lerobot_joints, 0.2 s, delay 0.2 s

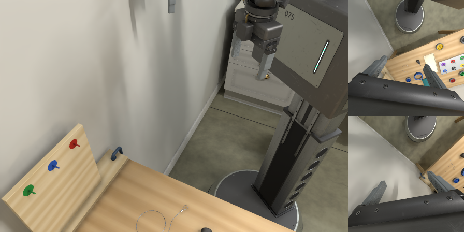R joints -16 138 41 121 -74 46 153, 389 -355 501, 0 0 -100, 0 100 0, 110. L joints 146 6 -100 121 -52 44 -144, 324 19 476, 0 0 -100, -2 100 0, 97. Torso joints 872. Camera 749 457 869, -31 -63 -71, -90 44 0
{"right_j1.pos": -16.4, "right_j2.pos": 138.4, "right_j3.pos": 40.9, "right_j4.pos": 120.7, "right_j5.pos": -73.8, "right_j6.pos": 46.0, "right_j7.pos": 152.6, "right_grip.pos": 100, "left_j1.pos": 146.0, "left_j2.pos": 6.0, "left_j3.pos": -100.5, "left_j4.pos": 120.8, "left_j5.pos": -52.4, "left_j6.pos": 44.5, "left_j7.pos": -144.1, "left_grip.pos": 88, "t1.pos": 872.4}

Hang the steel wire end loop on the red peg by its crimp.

{"right_j1.pos": -16.4, "right_j2.pos": 138.4, "right_j3.pos": 40.9, "right_j4.pos": 120.7, "right_j5.pos": -73.8, "right_j6.pos": 46.0, "right_j7.pos": 152.6, "right_grip.pos": 100, "left_j1.pos": 136.7, "left_j2.pos": 5.4, "left_j3.pos": -108.0, "left_j4.pos": 121.8, "left_j5.pos": -53.0, "left_j6.pos": 32.7, "left_j7.pos": -146.2, "left_grip.pos": 66, "t1.pos": 872.5}
